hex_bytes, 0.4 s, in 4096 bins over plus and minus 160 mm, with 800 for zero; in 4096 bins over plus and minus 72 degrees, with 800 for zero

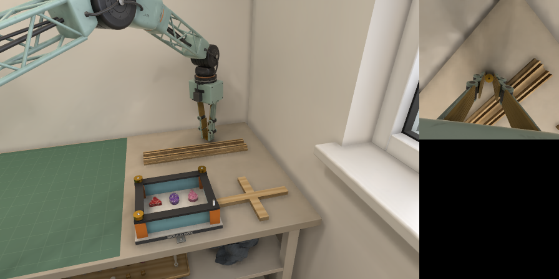R -25 575 1088, 0 100 0, 76 0 -65, 25. Base. Camera 1404, -1 48 87, 100 3 0

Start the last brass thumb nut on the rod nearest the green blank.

7FC806776800800800FFA800800800
